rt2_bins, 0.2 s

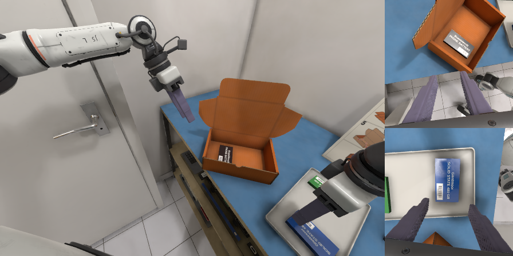R 350 -229 945, 1 0 -100, -62 78 -1, 76. L 516 148 1044, 3 -42 -91, -69 -66 28, 44. Base. Camera 150 23 1332, 72 21 -67, 28 -96 0

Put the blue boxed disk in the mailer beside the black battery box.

0 111 107 125 129 128 145 104 128 128 128 128 128 128 168 128 128 128
